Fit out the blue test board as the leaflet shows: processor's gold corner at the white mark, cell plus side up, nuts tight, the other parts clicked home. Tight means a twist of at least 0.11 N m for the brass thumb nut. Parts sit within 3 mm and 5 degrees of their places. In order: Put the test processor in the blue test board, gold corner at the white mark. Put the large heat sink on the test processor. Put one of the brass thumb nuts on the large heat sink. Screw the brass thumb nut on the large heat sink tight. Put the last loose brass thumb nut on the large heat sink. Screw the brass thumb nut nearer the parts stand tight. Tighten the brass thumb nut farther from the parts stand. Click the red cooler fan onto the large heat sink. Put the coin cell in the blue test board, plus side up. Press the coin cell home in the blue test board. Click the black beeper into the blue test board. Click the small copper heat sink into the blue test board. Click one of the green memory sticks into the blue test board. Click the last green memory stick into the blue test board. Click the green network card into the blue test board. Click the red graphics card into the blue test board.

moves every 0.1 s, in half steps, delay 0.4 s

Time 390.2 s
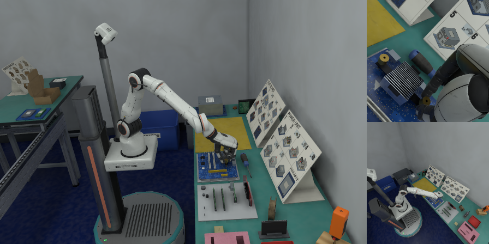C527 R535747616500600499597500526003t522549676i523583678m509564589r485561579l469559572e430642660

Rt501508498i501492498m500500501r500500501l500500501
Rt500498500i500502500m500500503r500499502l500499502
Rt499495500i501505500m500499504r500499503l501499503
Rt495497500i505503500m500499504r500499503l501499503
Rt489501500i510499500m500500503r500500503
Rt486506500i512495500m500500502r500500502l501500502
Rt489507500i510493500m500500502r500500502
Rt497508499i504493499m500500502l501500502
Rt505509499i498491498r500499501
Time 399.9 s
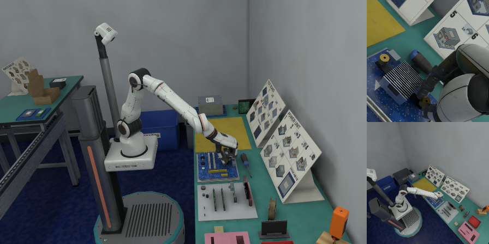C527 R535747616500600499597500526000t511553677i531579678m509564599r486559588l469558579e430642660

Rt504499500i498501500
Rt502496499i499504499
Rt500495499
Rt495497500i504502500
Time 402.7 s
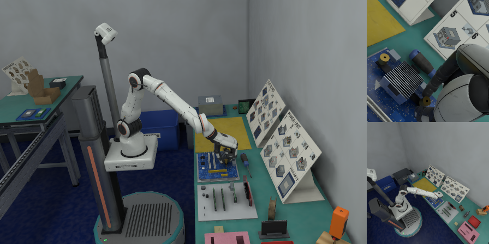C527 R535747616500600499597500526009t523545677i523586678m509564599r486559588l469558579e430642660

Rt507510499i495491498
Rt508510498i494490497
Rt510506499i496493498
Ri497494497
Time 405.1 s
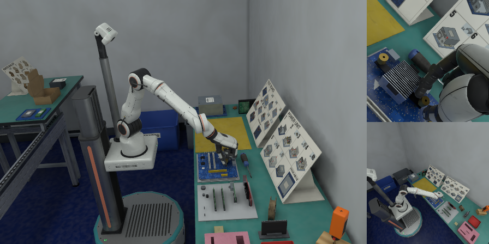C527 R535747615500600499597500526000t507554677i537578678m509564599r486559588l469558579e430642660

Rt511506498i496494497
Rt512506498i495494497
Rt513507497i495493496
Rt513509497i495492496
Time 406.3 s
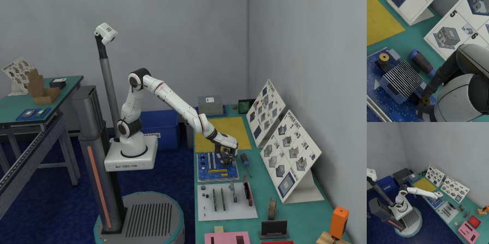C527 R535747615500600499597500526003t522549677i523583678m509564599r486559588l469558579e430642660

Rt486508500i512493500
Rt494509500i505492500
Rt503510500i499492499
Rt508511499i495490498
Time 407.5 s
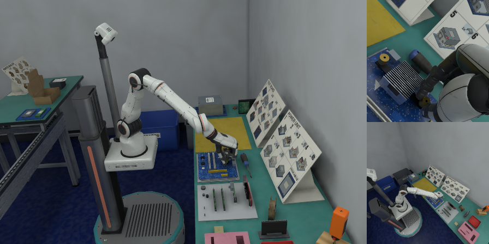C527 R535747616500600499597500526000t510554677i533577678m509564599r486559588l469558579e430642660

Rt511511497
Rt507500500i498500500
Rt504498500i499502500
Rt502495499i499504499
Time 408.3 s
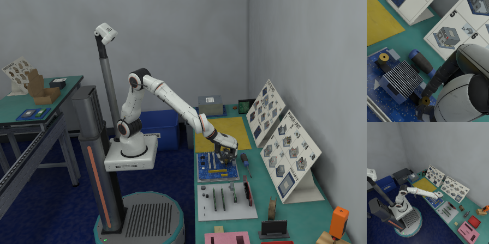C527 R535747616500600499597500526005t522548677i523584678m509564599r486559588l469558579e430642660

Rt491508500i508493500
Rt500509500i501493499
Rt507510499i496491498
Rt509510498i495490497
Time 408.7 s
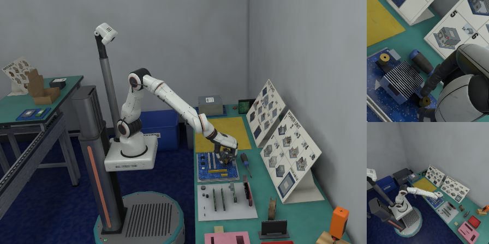C527 R535747616500600499597500526008t515546676i530586678m509564599r486559588l469558579e430642660

Rt509506499i496494498
Rt510505500
Rt510505499i496494497
Rt511506498i496494497
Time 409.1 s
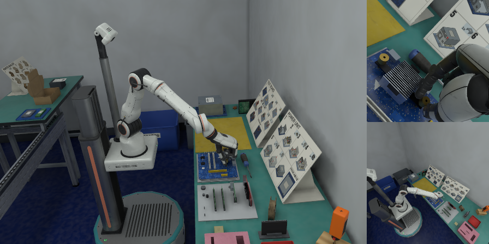C527 R535747616500600499597500526000t508556676i536576677m509564599r486559588l469558579e430642660

Rt512507497i495494496
Rt512508497i495493497
Rt512509497i495492497
Rt511510497i496490497
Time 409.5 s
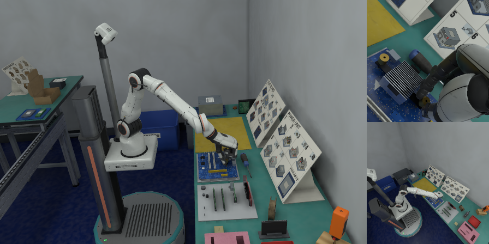C527 R535747616500600499597500526000t510554677i533578678m509564599r486559588l469558579e430642660

hold
Rt504499500i498501500
Rt503496500i499504500
Rt501496500
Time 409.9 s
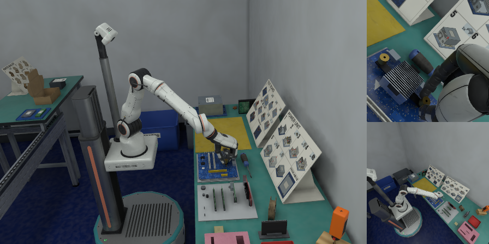C527 R535748616500600499597500526001t516550677i526582678m509564599r486559588l469558579e430642660

Rt495497500i504503500
Rt488501500i510499500
Rt485506500i514495500
Rt488508499i511493499
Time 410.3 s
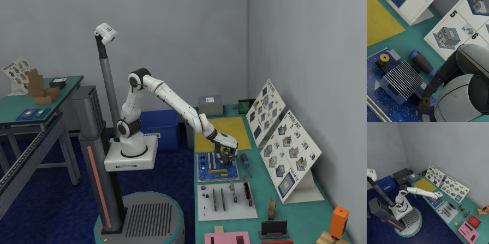C527 R535747616500600499597500526005t522548677i522585678m509564599r486559588l469558579e430642660

Rt497509499i504493499
Rt505509499i498492498
Rt509510499i495490498
Rt510506500i496493498
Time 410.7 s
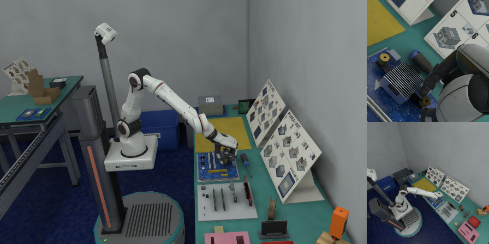C527 R535747616500600499597500526006t511547677i533584678m509564599r486559588l469558579e430642660

Ri496493498
Rt510506499i496494497
Rt511506498i496494497
Rt512506498i495494497
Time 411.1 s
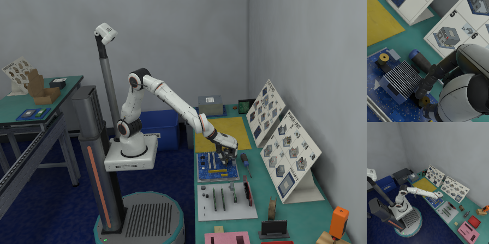C527 R535747616500600499597500526000t508556676i535577677m509564599r486559588l469558579e430642660

Rt513507498i495493497
Rt513508497i494492496
R498500500t513510496
Rt510511496i498490496
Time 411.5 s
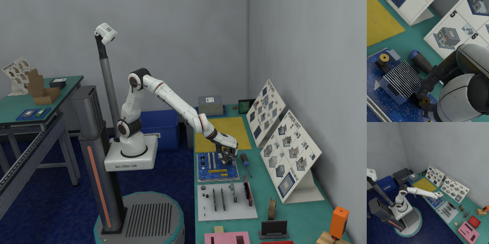C527 R535747616500600499597500526000t510554676i532579678m509564599r486559588l469558579e430642660

Rt504499500i499500500
Rt502496500i499503500
Rt502495500i499505500
Rt498497500i502503500
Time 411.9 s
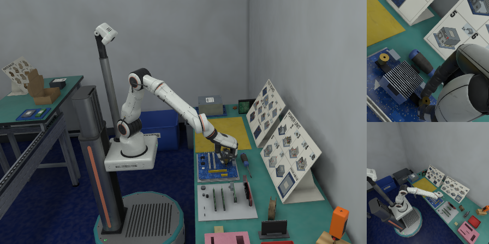C527 R535748616500600499597500526002t519550677i524582678m509564599r486559588l469558579e430642660

Rt491500500i508501500
Rt485504500i512496500
Rt486508500i512493500
Rt493508500i507493500
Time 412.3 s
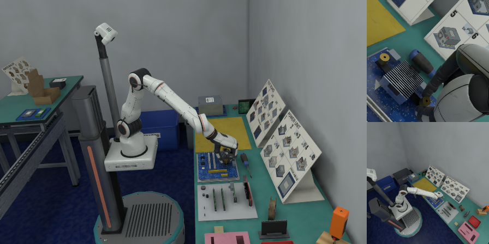C527 R535748616500600499597500526007t523546676i522585678m509564599r486559588l469558579e430642660

Rt501509500i500492499
Rt508510499i496491498
Rt509510498i495490497
Rt509506499i496494498
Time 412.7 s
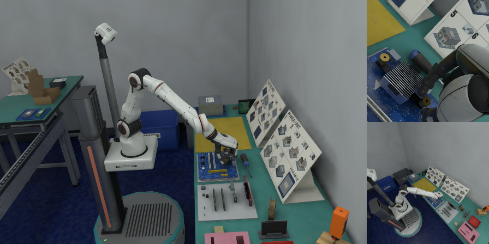C527 R535747616500600499597500526003t508549677i535582678m509564599r486559588l469558579e430642660

Rt510505499
Ri496495497
Rt511506498i495494497
Rt512507497i494494496
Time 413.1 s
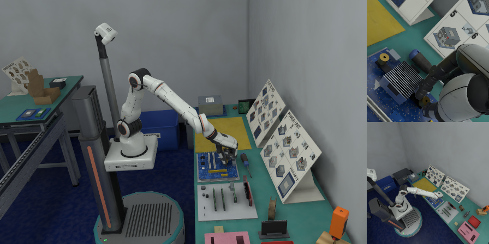C527 R535748616500600499597500526000t509556677i535576678m509564599r486559588l469558579e430642660

Rt513508497i495493497
Rt513509497i496491497
Ri497490497
Rt510512497
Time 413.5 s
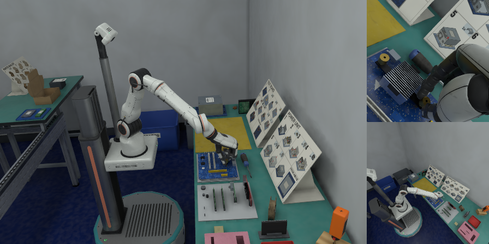C527 R535748616500600499597500526000t511553677i531579678m509564599r486559588l469558579e430642660

Rt503498500i499502500
Rt501495500i499505500
Rt499495499i500504499
Rt494498500i506502500
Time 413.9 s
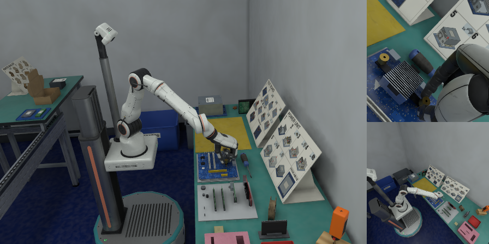C527 R535748616500600499597500526003t520550677i523583678m509564599r486559588l469558579e430642660

Rt487502500i511498500
Rt485507500i513494500
Rt490508500i510493500
Rt498509499i503493499
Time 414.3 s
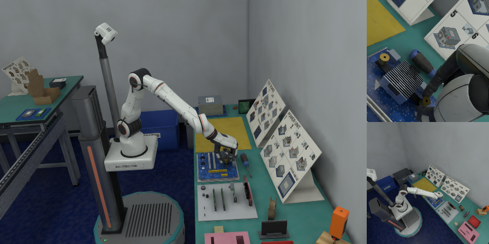C527 R535748616500600499597500526008t523546677i522586678m509564599r486559588l469558579e430642660

Rt505510499i497491498
Rt509511498i495490497
Rt510506500i496493499
Ri497494498
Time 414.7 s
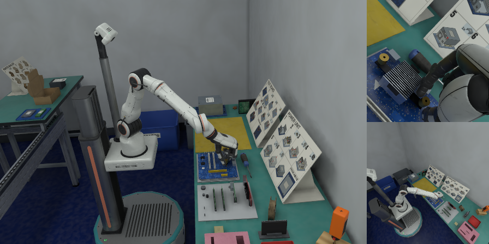C527 R535747615500600499597500526000t507551677i536580678m509564599r486559588l469558579e430642660

Rt510505499i496495497
Rt511506498i495495497
Rt512506498i495494497
Rt513507497i495493497
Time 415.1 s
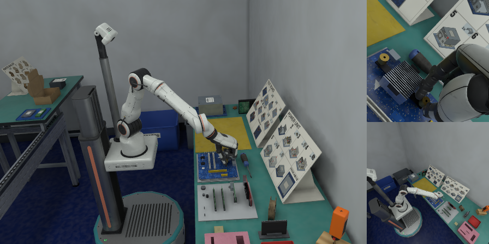C527 R535748616500600499597500526000t509556676i535576678m509564599r486559588l469558579e430642660

Rt513509497i495492497
Rt512510497i496491497
hold
Rt505500500i498501500
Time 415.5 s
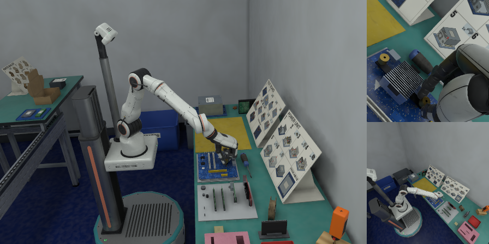C527 R535748616500600499597500526000t512552677i530580678m509564599r486559588l469558579e430642660

Rt503497499i498504499
Rt502496499i499504499
Rt497497499i503503499
Rt490500500i509500500
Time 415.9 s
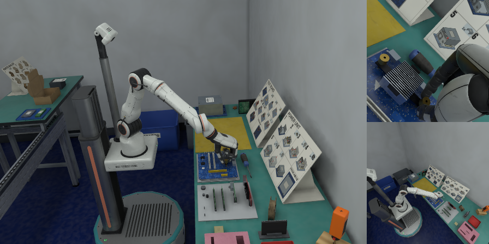C527 R535747616500600499597500526003t520549677i524583678m509564599r486559588l469558579e430642660

Rt485505500i513496500
Rt486508500i512493500
Rt494508500i505492500
Rt503509500i499492499
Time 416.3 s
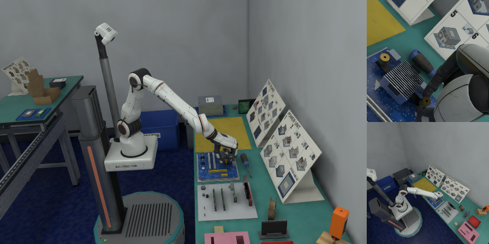C527 R535748616500600499597500526009t522545676i523586677m509564599r486559588l469558579e430642660

Rt509511499i496490498
Rt510507500i495492498
Rt510506499
Rt510506499i496494497
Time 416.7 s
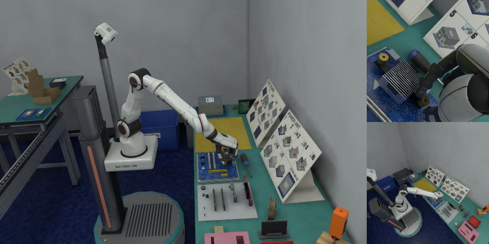C527 R535747615500600499597500526000t506552676i537579677m509564599r486559588l469558579e430642660

Rt511506498i496494497
Rt511507497i495493496
Rt512508497i495493496
Rt511509497i495492496
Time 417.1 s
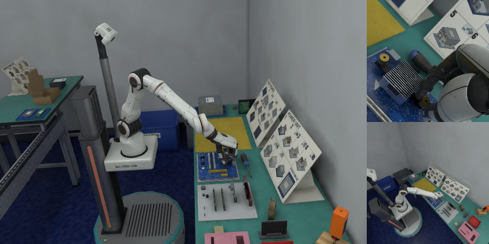C527 R535747616500600499597500526000t509555677i534577678m509564599r486559588l469558579e430642660

Rt511510497i496491497
R497498503i497490497
Rt505499500i498500500
Rt503497500i499502500
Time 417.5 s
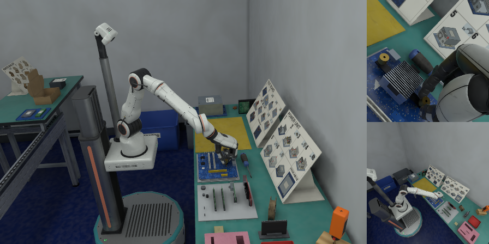C527 R535748616500600499597500526000t515551677i529581678m509564599r486559588l469558579e430642660

Rt502495500i499504500
Rt499496499i501503499
Rt492499500i506501500
Rt487504500i512498500
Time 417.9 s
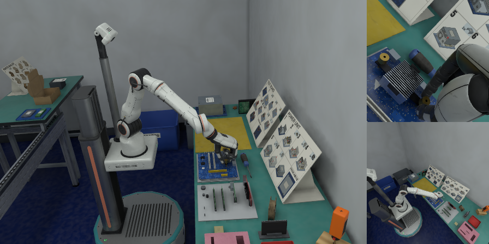C527 R535748616500600499597500526003t521549677i523583678m509564599r486559588l469558579e430642660

Rt485507500i513494500
Rt491508500i508493500
Rt500509499i502492499
Rt507510499i497491498
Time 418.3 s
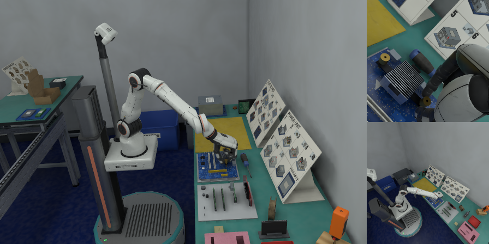C527 R535748616500600499597500526009t520545676i525586678m509564599r486559588l469558579e430642660

Rt509510498i495490497
Rt509506500i495494498
Rt510505499
Ri496494498
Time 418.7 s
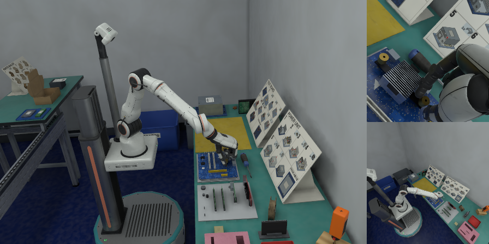C527 R535747615500600499597500526000t507554677i537578677m509564599r486559588l469558579e430642660

Rt512506498i496494497
Rt513507498i495494497
Rt513508497i495493496
Rt513509497i495492496
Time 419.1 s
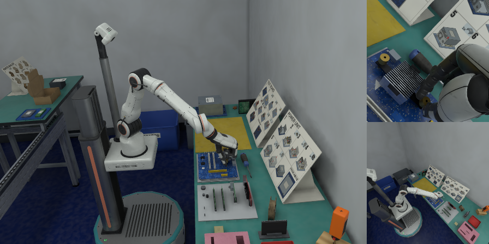C527 R535748616500600499597500526000t509555677i533577678m509564599r486559588l469558579e430642660

Rt512510497
hold
Rt503498500i498501500
Rt502495500i499504500
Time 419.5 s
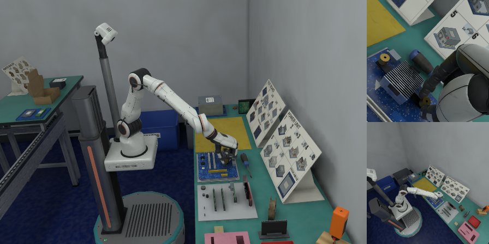C527 R535748616500600499597500526000t514551677i528581678m509564599r486559588l469558579e430642660

Rt501495500i499504500
Rt495497500i504502500
Rt488501500i510499500
Rt485506500i514495500
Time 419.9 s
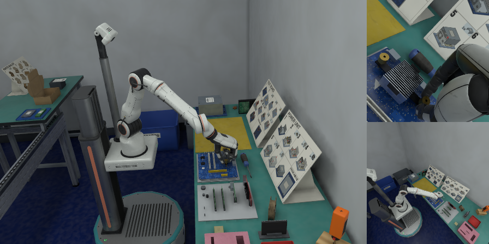C527 R535748615500600499597500526003t522550677i523584678m509564599r486559588l469558579e430642660

Rt488508500i511493500
Rt496509499i504493499
Rt504510499i498492498
Rt509511498i495490497
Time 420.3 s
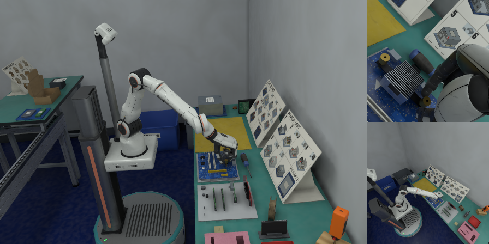C527 R535748616500600499597500526009t517545677i528586678m509564599r486559588l469558579e430642660

Rt510506500i496493499
Ri496494498
Rt510505499
Rt511506498i496494497
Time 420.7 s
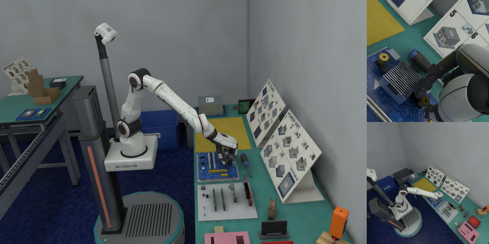C527 R535748616500600499597500526000t508556676i536577677m509564599r486559588l469558579e430642660

Rt512506498i495494497
Rt512507497i494494496
Rt513508497i495492497
Rt512510497i495491497
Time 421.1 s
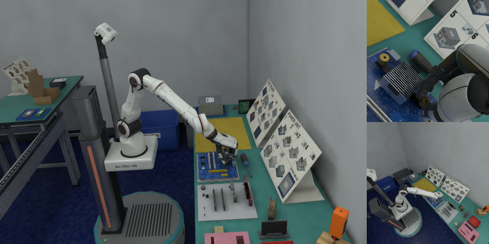C527 R535747616500600499597500526000t510555677i533577678m509564599r486559588l469558579e430642660

Rt511511497i498490497
Rt506499500i498501500
Rt503497500i499503500
Rt501495500i499504500
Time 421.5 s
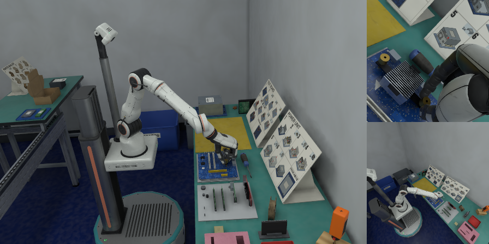C527 R535748616500600499597500526001t515551676i526582678m509564599r486559588l469558579e430642660

Rt498497499i502503499
Rt491500500i508500500
Rt486504500i513497500
Rt486507500i513493500
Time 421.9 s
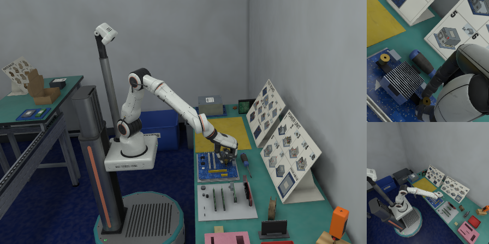C527 R535748616500600499597500526005t523548677i522585678m509564599r486559588l469558579e430642660

Rt493508499i507493499
Rt501509499i500492499
Rt508510499i496491498
Rt509510499i495490497
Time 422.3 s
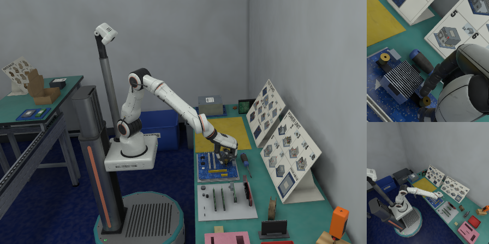C527 R535748616500600499597500526007t514547677i531586678m509564599r486559588l469558579e430642660

R498500502t510506500i496493498
Rt510506499i496494497
Rt510506498i495494497
Rt512506498i495494497
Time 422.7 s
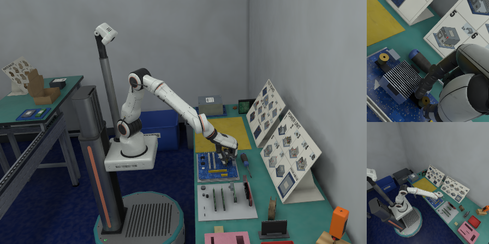C527 R535748616500600499597500526000t508556676i536577677m509564599r486559588l469558579e430642660

Rt513507498i495493497
Rt514508498i495492497
Rt513510497i495491497
hold
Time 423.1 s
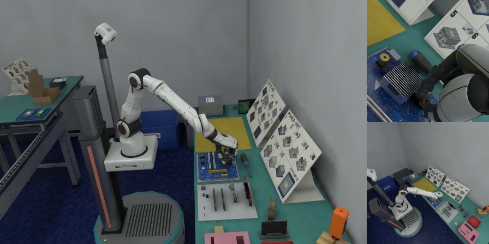C527 R535748616500600499597500526000t510554676i532579678m509564599r486559588l469558579e430642660

Rt508511496
Rt504498499i499502499
Rt503495500i499505500
Rt501495500i500505500
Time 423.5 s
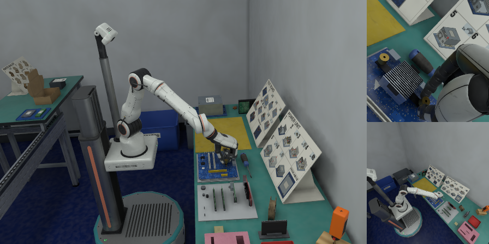C527 R535748616500600499597500526002t519550677i524582678m509564599r486559588l469558579e430642660

Rt494498500i505502500
Rt487502500i511498500
Rt485507500i513494500
Rt489508500i509493500
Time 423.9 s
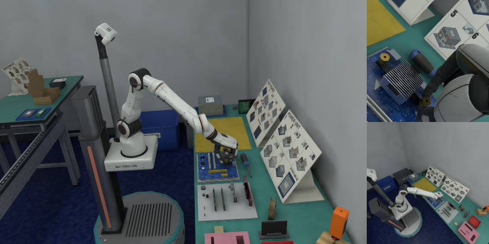C527 R535748616500600499597500526007t523547676i523586678m509564599r486559588l469558579e430642660

Rt498509500i503493499
Rt506510499i498491498
Rt509511498i495490497
Rt510506499i496493498
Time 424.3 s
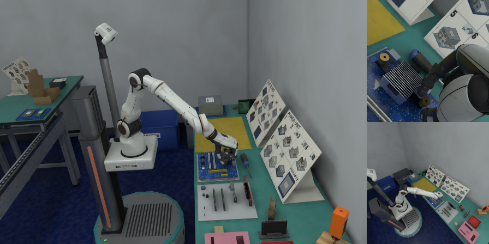C527 R535748615500600499597500526002t508549677i535582678m509564599r486559588l469558579e430642660

Ri496494498
Rt510505499i496495497
Rt511506498i495494497
Rt512506498i495494497
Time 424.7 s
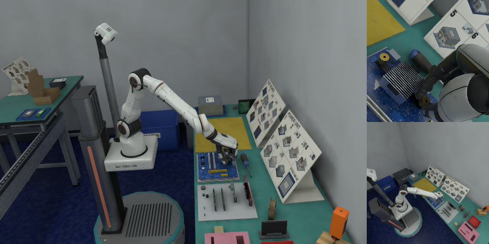C527 R535748616500600499597500526000t508556676i535576677m509564599r486559588l469558579e430642660

Rt513507498i495493497
Rt513509497i495492497
Rt513510497i496491497
hold
